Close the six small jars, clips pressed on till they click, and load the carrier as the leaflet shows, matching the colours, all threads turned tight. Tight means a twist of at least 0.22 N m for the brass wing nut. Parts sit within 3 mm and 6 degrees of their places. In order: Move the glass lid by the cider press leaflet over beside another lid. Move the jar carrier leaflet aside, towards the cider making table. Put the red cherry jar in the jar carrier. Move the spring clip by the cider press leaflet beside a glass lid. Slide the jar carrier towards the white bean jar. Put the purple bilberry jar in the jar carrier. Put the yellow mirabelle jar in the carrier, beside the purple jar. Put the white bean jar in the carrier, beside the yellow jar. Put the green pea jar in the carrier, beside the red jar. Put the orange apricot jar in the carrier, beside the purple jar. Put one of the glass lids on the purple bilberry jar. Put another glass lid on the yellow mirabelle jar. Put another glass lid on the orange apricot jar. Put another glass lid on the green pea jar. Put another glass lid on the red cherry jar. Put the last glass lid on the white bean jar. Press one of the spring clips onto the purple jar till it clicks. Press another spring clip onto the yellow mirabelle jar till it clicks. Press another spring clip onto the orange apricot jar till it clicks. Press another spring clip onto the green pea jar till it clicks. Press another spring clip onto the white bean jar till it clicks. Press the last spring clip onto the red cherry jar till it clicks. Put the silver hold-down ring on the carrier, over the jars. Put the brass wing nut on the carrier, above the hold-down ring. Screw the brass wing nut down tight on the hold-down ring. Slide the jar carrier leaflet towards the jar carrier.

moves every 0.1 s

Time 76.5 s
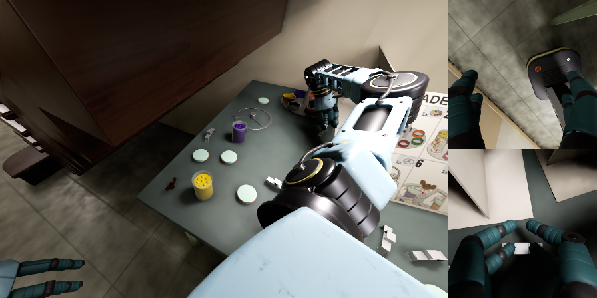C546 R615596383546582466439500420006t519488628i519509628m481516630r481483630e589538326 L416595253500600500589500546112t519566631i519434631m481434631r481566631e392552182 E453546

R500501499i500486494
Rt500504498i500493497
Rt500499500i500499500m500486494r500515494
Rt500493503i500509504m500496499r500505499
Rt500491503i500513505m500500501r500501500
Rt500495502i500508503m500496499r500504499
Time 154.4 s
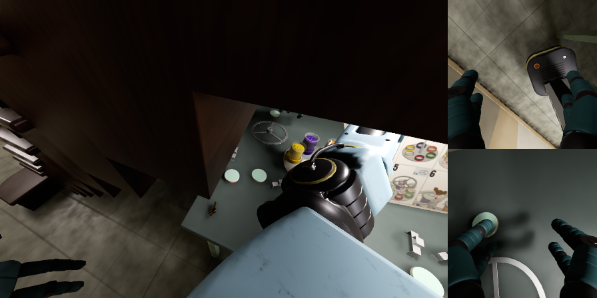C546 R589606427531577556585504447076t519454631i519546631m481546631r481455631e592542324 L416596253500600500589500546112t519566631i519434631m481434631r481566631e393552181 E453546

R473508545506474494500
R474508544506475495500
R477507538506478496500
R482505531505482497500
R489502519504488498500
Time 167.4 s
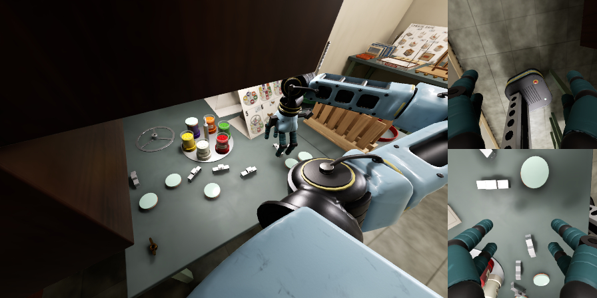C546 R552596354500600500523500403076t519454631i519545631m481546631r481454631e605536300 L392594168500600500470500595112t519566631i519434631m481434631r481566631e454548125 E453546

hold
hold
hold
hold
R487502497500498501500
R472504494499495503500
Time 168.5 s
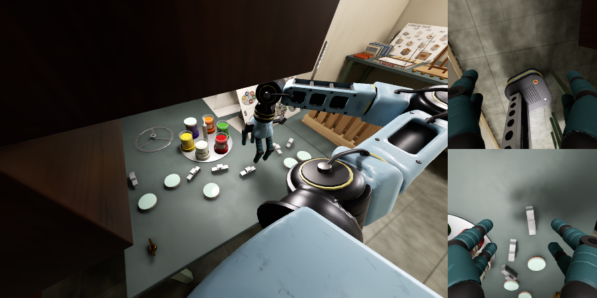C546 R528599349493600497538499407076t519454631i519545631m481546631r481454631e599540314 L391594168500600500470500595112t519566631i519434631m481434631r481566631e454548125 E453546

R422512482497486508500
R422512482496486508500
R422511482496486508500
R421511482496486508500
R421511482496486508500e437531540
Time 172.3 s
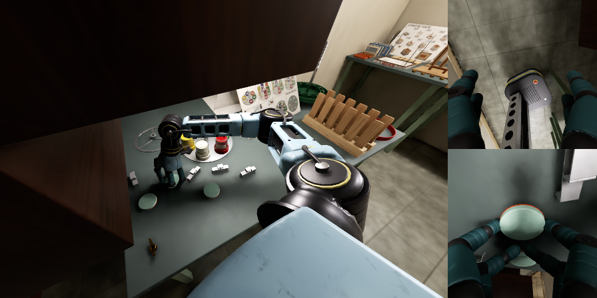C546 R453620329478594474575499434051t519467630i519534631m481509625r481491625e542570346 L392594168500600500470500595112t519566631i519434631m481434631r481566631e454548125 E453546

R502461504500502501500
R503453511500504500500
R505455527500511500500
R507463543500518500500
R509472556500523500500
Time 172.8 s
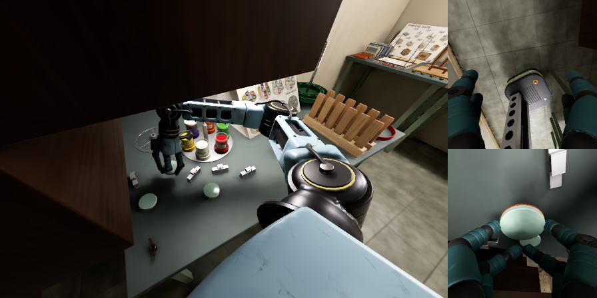C546 R454605336475594476569500427051t519467631i519534631m481508626r481492625e544564347 L392594168500600500470500595112t519566631i519434631m481434631r481566631e454548125 E453546

R510478564500526500500
R511481567500528500500
R511482567501529500500
R511483565501528500500
R510484561501526500500
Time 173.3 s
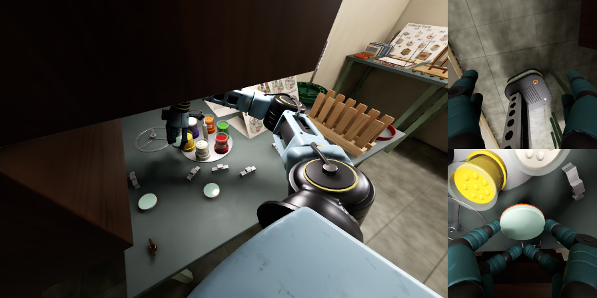C546 R458597362468594487538499407051t519467631i519534631m481508626r481492625e547560347 L392594168500600500470500595112t519566631i519434631m481434631r481566631e454548125 E453546

R508487550501521500500
R506490537501516500500
R504494522501510500500
hold
hold
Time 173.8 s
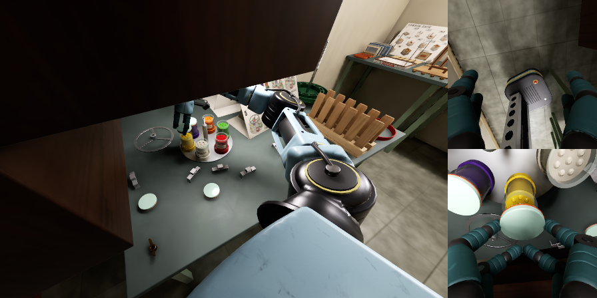C546 R460593377466594494517500402051t519467631i519534631m481508626r481492625e546558348 L392594168500600500470500595112t519566631i519434631m481434631r481566631e454548125 E453546

R501499501
R501499500
hold
R501502500
R500508500
R500513500
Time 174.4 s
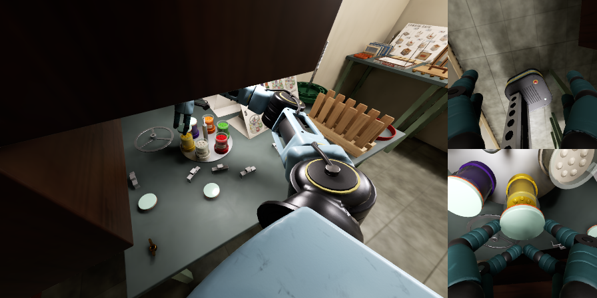C546 R460594377466594494517500401051t519467631i519534631m481508626r481492625e546559348 L392594168500600500470500595112t519566631i519434631m481434631r481566631e454548125 E453546

R500515500
R500515501
R500512501
R500511500
R501510499
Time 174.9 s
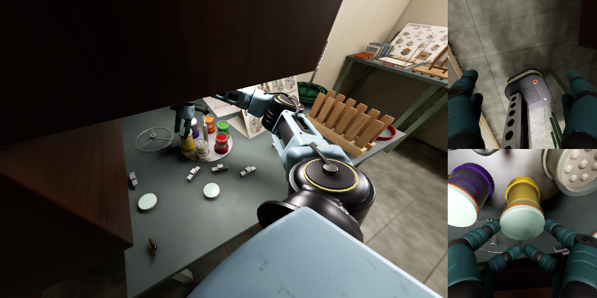C546 R460600378466594494517500401051t519467631i519534631m481508626r481492625e546561347 L392594168500600500470500595112t519566631i519434631m481434631r481566631e454548125 E453546

R501509499
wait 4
R501500500
Rt500513498i500479495
Rt500505500i500493499
Rt500499500i500501500m500501500r500499500
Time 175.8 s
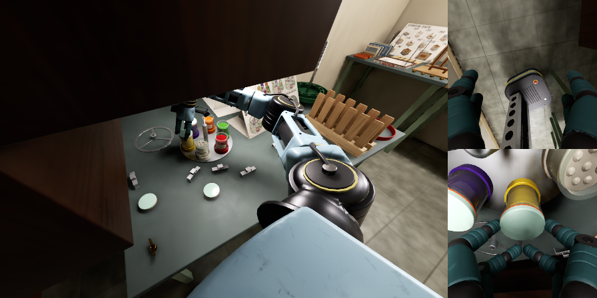C546 R460601378466594494517500401053t519466631i519535631m481508626r481492625e546561348 L392594168500600500470500595112t519566631i519434631m481434631r481566631e454548125 E453546

Rt500497500i500503500m500503500r500497500
Rt500495500i500505500m500506501r500494501
Rt500487500i500512500m500526504r500474505
Rt500491500i500509500m500527505r500473505
Rt500498500i500503500m500523503r500477503
Rt500503500i500497500m500513501r500487501
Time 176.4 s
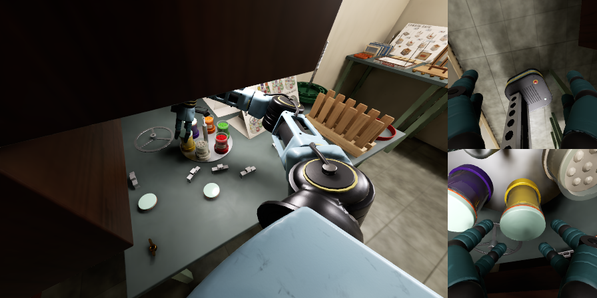C546 R460602378466594494517500401074t519455631i519545631m481534631r481466630e546561347 L392594168500600500470500595112t519566631i519434631m481434631r481566631e454548125 E453546

hold
R501497499t500502500m500504500r500496500
R501489499i500499500
R500480498r500498500
R497476488500498502500
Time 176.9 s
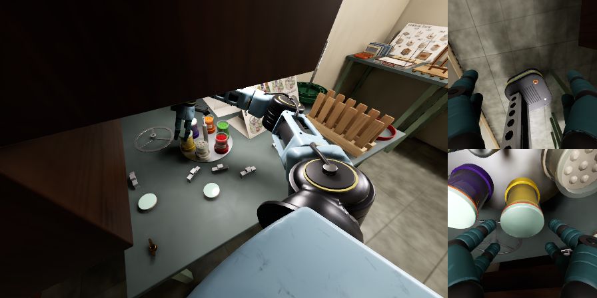C546 R460599377466594494517500401068t519458631i519542631m481541631r481459631e546560347 L392594168500600500470500595112t519566631i519434631m481434631r481566631e454548125 E453546

R492478475499496504500t500496500i500504500m500505500r500495500
R488491458499494507500
R484503445498492509500e513504498
R482513436497491510500
R480517432496490510500
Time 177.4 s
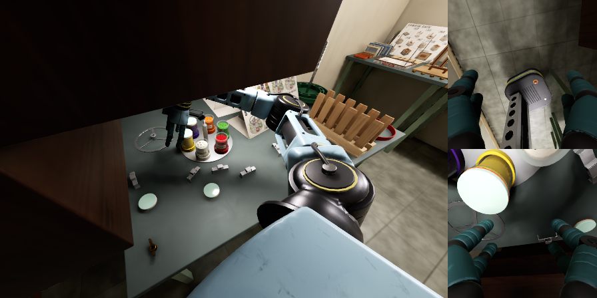C546 R454596362459591491524501403075t519455631i519545631m481545631r481455631e549561347 L392594168500600500470500595112t519566631i519434631m481434631r481566631e454548125 E453546

R480519432496489510500
R480519431496489510500
R480519431495489510500
R480519431495489510500
R481519433495489510500
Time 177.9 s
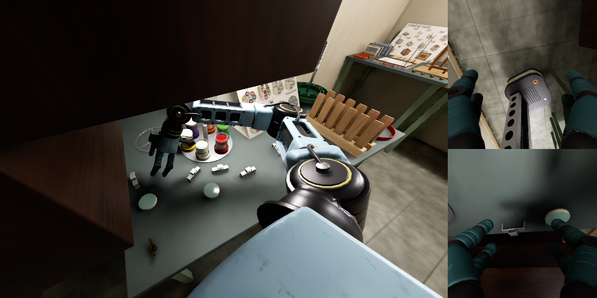C546 R446604335450584480538500407075t519454631i519545631m481546631r481455631e549566346 L392594168500600500470500595112t519566631i519434631m481434631r481566631e454548125 E453546

R481518436495490510500
R485515446495491509500
R488511458496493507500
R493507474
hold
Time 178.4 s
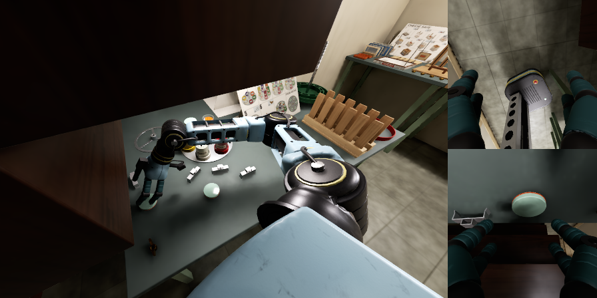C546 R440609315444577470548500412075t519454631i519545631m481546631r481455631e545573345 L392594168500600500470500595112t519566631i519434631m481434631r481566631e454548125 E453546

hold
hold
hold
R501507496
R500515493
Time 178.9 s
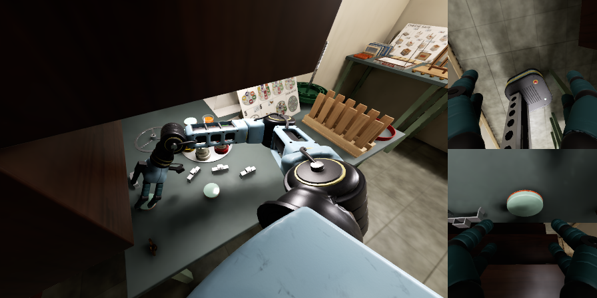C546 R439611313444577469549500413075t519454631i519545631m481546631r481455631e545573345 L392594168500600500470500595112t519566631i519434631m481434631r481566631e454548125 E453546

R499521492
R497522493t500504500i500496500m500495500r500504500
R496521495t500505500i500493500m500492500r500508500e495506498
R496519496t500505500i500496500m500495500r500506500
R497513497t500512500i500488500m500487500r500513500
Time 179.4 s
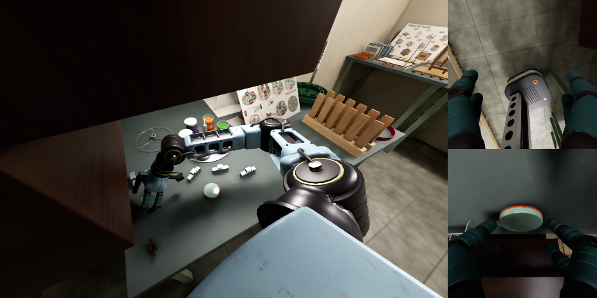C546 R437619311444577469549500413065t519460631i519541631m481540631r481461631e543576344 L392594168500600500470500595112t519566631i519434631m481434631r481566631e454548125 E453546

Rt500512500i500488500m500488500r500512500
Rt500512500i500488500m500488500r500512500
Rt500501500i500498500m500499500r500501500
Rt500506499i500489498m500494499r500506499
Rt500512497i500479495m500486496r500514496
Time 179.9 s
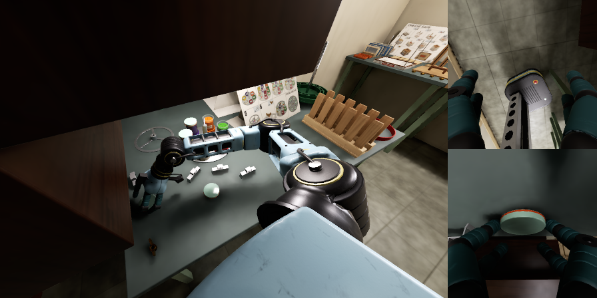C546 R437620310444577469549500413053t519466631i519535631m481527630r481473630e543577344 L392594168500600500470500595112t519566631i519434631m481434631r481566631e454548125 E453546

Rt500517496i500474494m500480494r500520494
R501498500i500475494
R501489500t500519496i500473493m500490497r500510497
R501477502
R504467513500504500500m500498500r500502500
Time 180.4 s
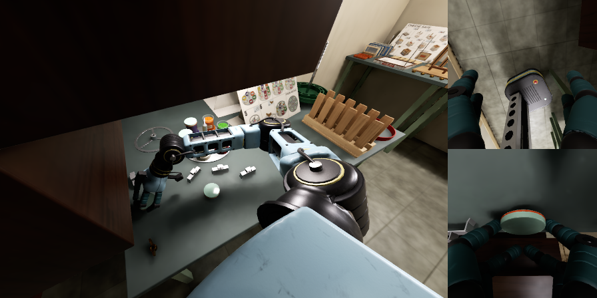C546 R437616311444577469548500412052t519467631i519535631m481508625r481492625e543576344 L392594168500600500470500595112t519566631i519434631m481434631r481566631e454548125 E453546

R507463528500508500500
R511466546500513500500
R514471560500516500500
R516475569500518500500
R517476573500520501500
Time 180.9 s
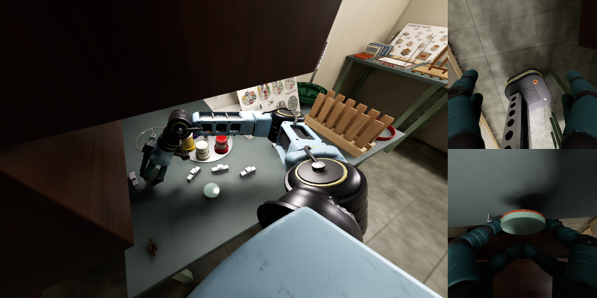C546 R441604331439577480531500405052t519467631i519535631m481508625r481492625e550569345 L392594168500600500470500595112t519566631i519434631m481434631r481566631e454548125 E453546

R519476574500520501500
R521477573500521500500
R524477572500521500500
R527477570501521500500
R531476569501521500500
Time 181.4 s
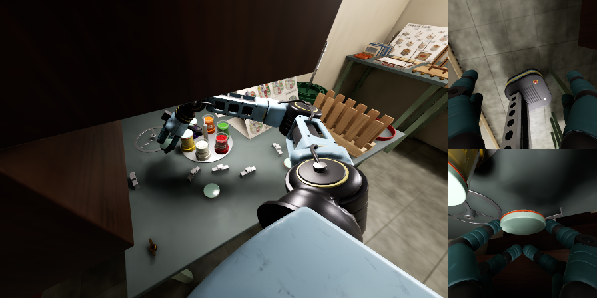C546 R450595360436577498503500400052t519467631i519535631m481508625r481492625e558564345 L392594168500600500470500595112t519566631i519434631m481434631r481566631e454548125 E453546

R534476567501521500500
R537476566500521500500
R540476564500521500500
R543477563500521500500
R545477561501521500500
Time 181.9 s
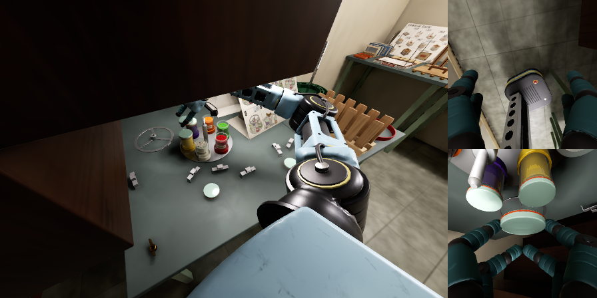C546 R465586387438577515475499403052t519467631i519535631m481508625r481492625e565559343 L392594168500600500470500595112t519566631i519434631m481434631r481566631e454548125 E453546

R546478560501521500500
R546481558501520500500
R541497551501518500500
R534515542500515499500
R523530528500510499500
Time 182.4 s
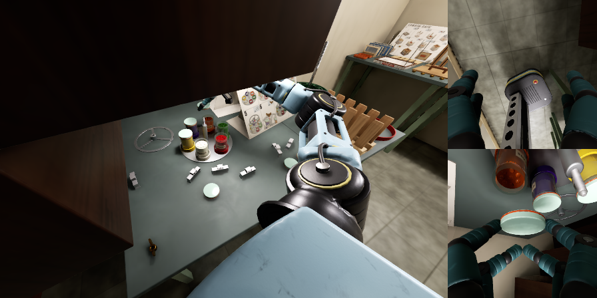C546 R481584408443577530452499412052t519467631i519535631m481508625r481492625e568557342 L392594168500600500470500595112t519566631i519434631m481434631r481566631e454548125 E453546

R513534515
R506527505
R502515500501501500500
hold
hold
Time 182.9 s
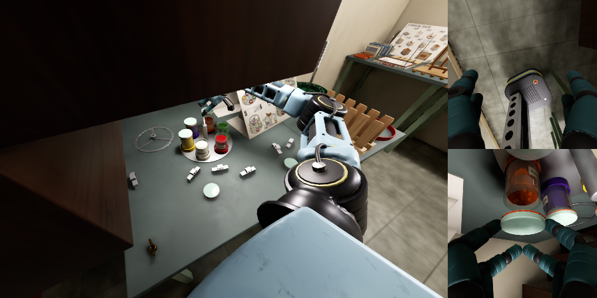C546 R483592411444577532449500414052t519467631i519535631m481508625r481492625e570558342 L392594168500600500470500595112t519566631i519434631m481434631r481566631e454548125 E453546

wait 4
R500498498
hold
hold
hold
R501505499e501498500
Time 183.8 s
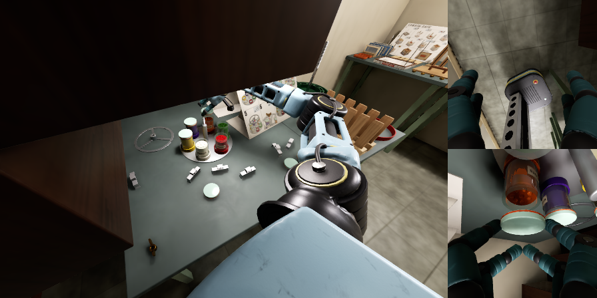C546 R483592411445577533449500414052t519467631i519535631m481508625r481492625e570558342 L392594168500600500470500595112t519566631i519434631m481434631r481566631e454548125 E453546

R501510500e501498500
R502514500
R502515500
R502514499
R501512499
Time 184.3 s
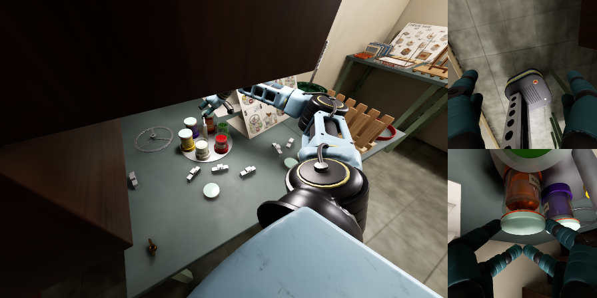C546 R483597411444577533449500414052t519467631i519535631m481508625r481492625e570558341 L392594168500600500470500595112t519566631i519434631m481434631r481566631e454548125 E453546

R501510499
R500509499
R500507499
hold
R501501499
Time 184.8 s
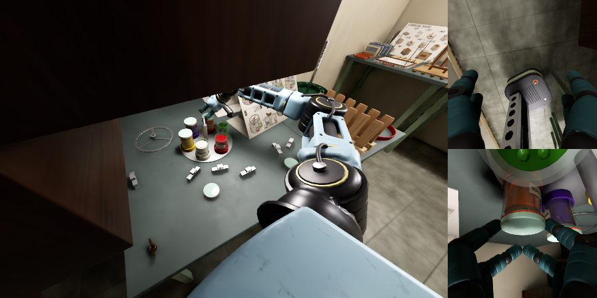C546 R483600411444577533449500414052t519467631i519535631m481508625r481492625e570559341 L392594168500600500470500595112t519566631i519434631m481434631r481566631e454548125 E453546

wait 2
R501500500
Rt500514498i500479496
Rt500505499i500493499
Rt500499500i500501500m500501500r500499500
Rt500497500i500503500m500503500r500497500
Rt500495500i500504500m500506501r500494501
Rt500487500i500512500m500526505r500474505
Rt500491500i500510500m500527505r500473505
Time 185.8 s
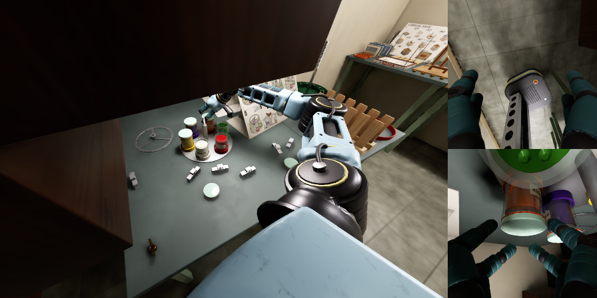C546 R483601411445577533449500414071t519457631i519544631m481522629r481478629e570559341 L392594168500600500470500595112t519566631i519434631m481434631r481566631e454548125 E453546

R500498499t500498501i500503500m500523504r500477504
Rt500503500i500496500m500513501r500487501
Rm500507500r500493500
R501497499r500496500
R501486499m500502500
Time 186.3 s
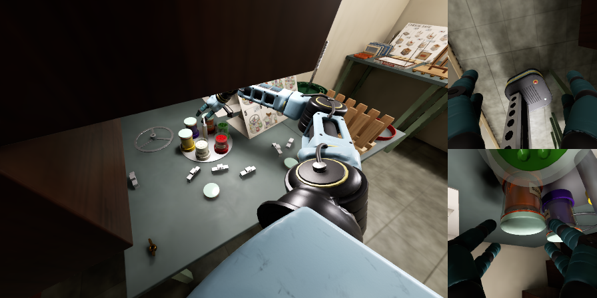C546 R483600411445577533449500414068t519459631i519542631m481540631r481460631e570559341 L392594168500600500470500595112t519566631i519434631m481434631r481566631e454548125 E453546

R502472498500501500500
R509460493499505499500
R519457485498510497500t500501500m500499500r500501500
R535471474496518494500t500505500i500493500m500492500r500508500
R549489464494525492500t500502500i500497500m500498500r500502500
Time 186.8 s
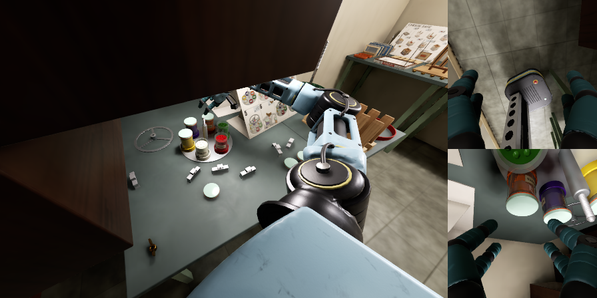C546 R490587406452579537439500421062t519461631i519539631m481538631r481463631e574554340 L392594168500600500470500595112t519566631i519434631m481434631r481566631e454548125 E453546

R558505457491529491500t500506500i500492500m500491500r500509500
R562513455490531491500t500499500i500501500m500502500r500498500
R563516455489532492500
R564516456488533492500
R565517458487533493500
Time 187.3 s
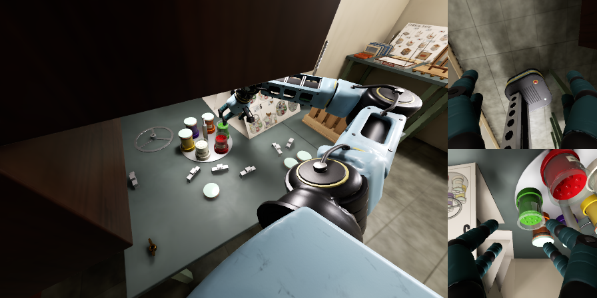C546 R514592389478588542412500453062t519461631i519539631m481538631r481462631e590545327 L392594168500600500470500595112t519566631i519434631m481434631r481566631e454548125 E453546

R567517460486533494500
R569517463486533496500e524480462
R570517467486533497500e522482461
R572517470486533498500e519483460
R573517473485533499500e516484461
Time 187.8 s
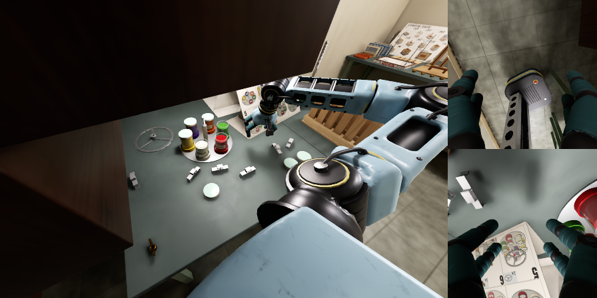C546 R542599376498595530400499496062t519461631i519539631m481539631r481462631e600537312 L391594168500600500470500595112t519566631i519434631m481434631r481566631e454548125 E453546

R574517477485533500500e513486463
R575516480486534501500e511488465
R576517482486533502500e509491468
R577516483487533503500
R575516484488532505500
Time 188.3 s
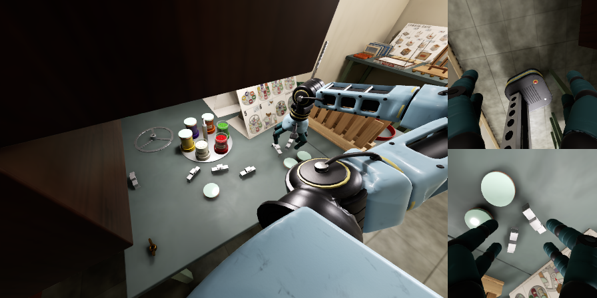C546 R571606368504599511408500540062t519461631i519539631m481539631r481462631e604533298 L391594168500600500470500595112t519566631i519434631m481434631r481566631e454548125 E453546

R571515486489530505500
R559512488491525505500
R545509491494519503500e503503490
R527505494496511502500e502503495
hold
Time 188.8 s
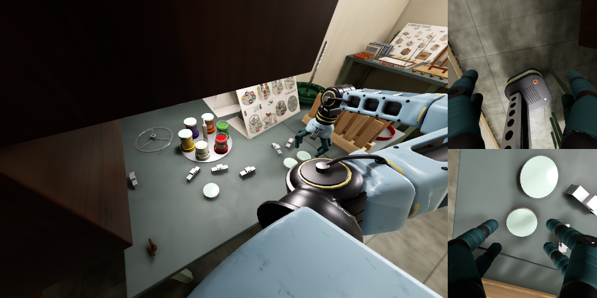C546 R591610364500600500424499565062t519461631i519539631m481539631r481462631e605533292 L391594168500600500470500595112t519566631i519434631m481434631r481566631e453548125 E453546

R504501499499502500500
hold
hold
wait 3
R499500501
hold
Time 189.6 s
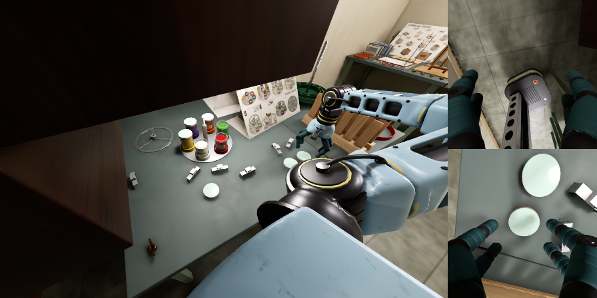C546 R591610364500600500424500565062t519461631i519539631m481539631r481462631e606533292 L391594168500600500470500595112t519566631i519434631m481434631r481566631e454548125 E453546

hold
hold
hold
R498509501
R497518501
R497525502
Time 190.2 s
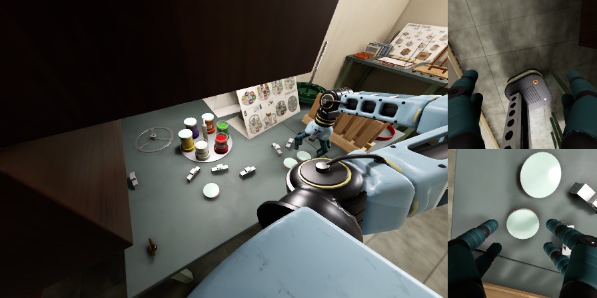C546 R591614364500600500424500565062t519461631i519539631m481539631r481462631e605533293 L391594168500600500470500595112t519566631i519434631m481434631r481566631e454548125 E453546

R498526501t500505500i500495500m500495500r500504500
R499525501
R500523500t500501500i500499500m500498500r500502500
R500516500t500505500i500492499m500492499r500509499
Rt500501500i500499500m500499500r500501500e501505501
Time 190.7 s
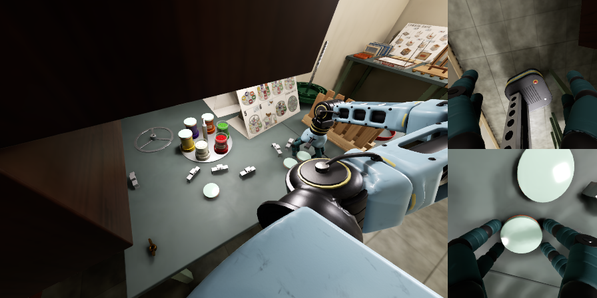C546 R591623364500600499424500565051t519466631i519533631m481532631r481468631e605535297 L391594168500600500470500595112t519566631i519434631m481434631r481566631e454548125 E453546

Rt500506499i500492499m500493499r500507499
Rt500505500i500495500m500495500r500505500
Ri500495500
Rt500500501i500499500m500499500r500501500
Rt500505499i500490498m500491499r500509499
Rt500512497i500481495m500482496r500518496
Rt500516496i500476493m500477493r500524493
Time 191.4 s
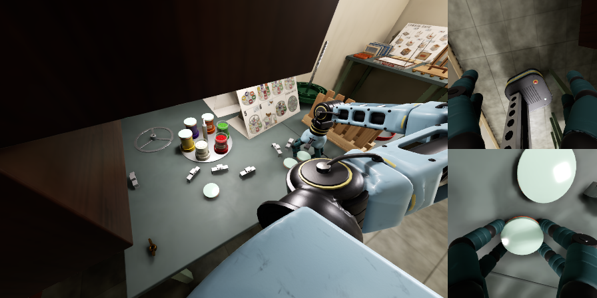C546 R591623364500600500424500565042t519471631i519529631m481528631r481471631e605536297 L391594168500600500470500595112t519566631i519434631m481434631r481566631e454548125 E453546

R500498500t500514496
R500489500r500522493
R498478500
R488470504500496500500
R475467509500492500500
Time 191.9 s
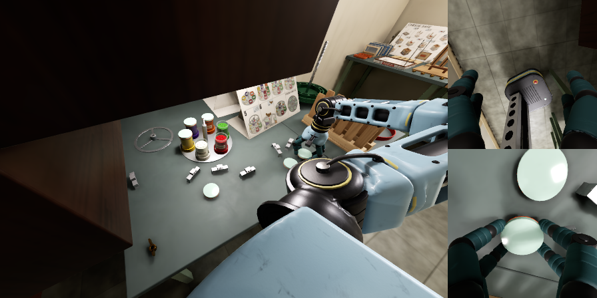C546 R590618364500600500424500565041t519472630i519528631m481527631r481472631e605534295 L391594168500600500470500595112t519566631i519434631m481434631r481566631e453548125 E453546

R458471516500486499500e496500515
R444477521500481500500e493506528
R434483524500478500500e490511537
R430485526500476500500e486513543
R429486526500476500500e482516546
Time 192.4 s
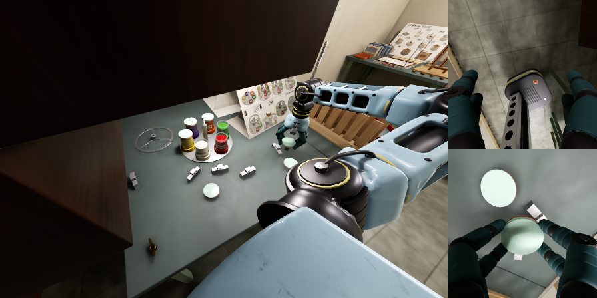C546 R569609372501600500410501544040t519472630i519528631m481527631r481472631e602536306 L391594168500600500470500595112t519566631i519434631m481434631r481566631e454548125 E453546

R429485526500476500500e478519548
R429486525500476501500e473522549
R429485525500476501500
R429486525501476501500
R429485526501476501500
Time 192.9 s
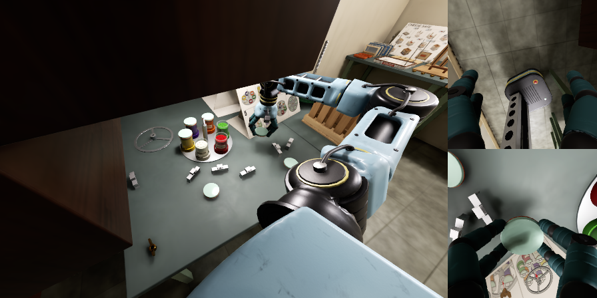C546 R541602383501600499401501513040t519472630i519528631m481527631r481472631e591545326 L391593168500600500470500595112t519566631i519434631m481434631r481566631e454548125 E453546

R429486525501475501500
R429486525501476500500
R430486524501476500500e437523538
R434486523501478500500
R444488519501481500500
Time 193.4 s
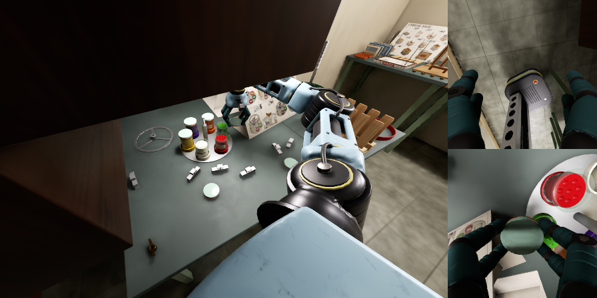C546 R514597393500600499402500480040t519472630i519528631m481527631r481472631e569556342 L392594168500600500470500595112t519566631i519434631m481434631r481566631e454548125 E453546

R457490515501485500500
R475494509
hold
R497498501
hold
